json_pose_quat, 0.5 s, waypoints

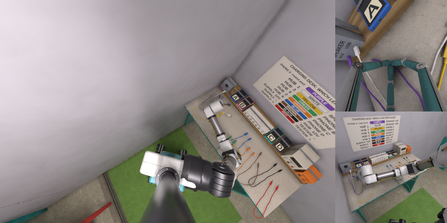R 666 -322 12, 58 -27 -77, -69 34 -63, 2, tips 0 -8 200, 6 3 199, -8 2 199. Base. Camera 30 6 1142, 35 9 -93, 24 -97 0
{"arm": {"position": [0.666, -0.322, 0.012], "rotation": [0.184, -0.501, 0.797, -0.282], "gripper": 0.002, "thumb": [0.000, -0.008, 0.200], "index": [0.006, 0.003, 0.199], "middle": [-0.008, 0.002, 0.199]}, "base": [0.000, 0.000, 0.000]}

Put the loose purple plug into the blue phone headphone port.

{"arm": {"position": [0.629, -0.362, 0.010], "rotation": [0.122, -0.346, 0.881, -0.299], "gripper": 0.005, "index": [0.009, 0.006, 0.201], "middle": [-0.007, 0.006, 0.200]}}
